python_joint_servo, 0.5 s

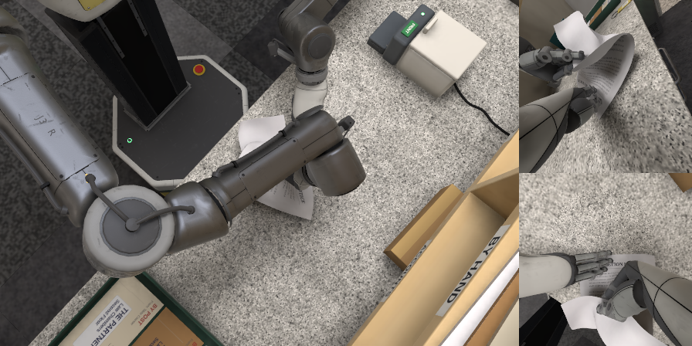R joints 77 29 -92 93 104 -77 71, 479 -24 86, -88 -5 -48, 48 -1 -88, 0, tips 17 43 135, 19 56 136, 7 49 68, -12 47 60. L joints 53 49 -100 121 11 -52 49, 479 104 2, 15 23 -96, -50 86 13, 40, tips 30 -105 101, 29 -155 105, 4 -166 110, -19 -157 105. Torso joints 851. Camera 623 -233 953, -15 17 -97, 75 66 -1
right.servo_j([1.350, 0.515, -1.605, 1.615, 1.818, -1.346, 1.241])
right.gripper.move(0.000)
right.move_thumb(0.017, 0.043, 0.135)
right.move_index(0.019, 0.056, 0.136)
right.move_middle(0.007, 0.049, 0.068)
right.move_ring(-0.012, 0.047, 0.060)
left.servo_j([0.926, 0.863, -1.751, 2.117, 0.186, -0.914, 0.850])
left.gripper.move(0.040)
left.move_thumb(0.030, -0.105, 0.101)
left.move_index(0.029, -0.155, 0.105)
left.move_middle(0.004, -0.166, 0.110)
left.move_ring(-0.019, -0.157, 0.105)
torso.move(0.851)

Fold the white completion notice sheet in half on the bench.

right.servo_j([1.348, 0.514, -1.605, 1.612, 1.820, -1.348, 1.239])
right.gripper.move(0.001)
right.move_thumb(0.018, 0.058, 0.130)
right.move_index(0.020, 0.043, 0.131)
right.move_middle(0.007, 0.048, 0.068)
left.servo_j([0.933, 0.858, -1.756, 2.117, 0.201, -0.920, 0.846])
left.gripper.move(0.038)
left.move_thumb(0.031, -0.105, 0.101)
left.move_middle(0.007, -0.163, 0.113)
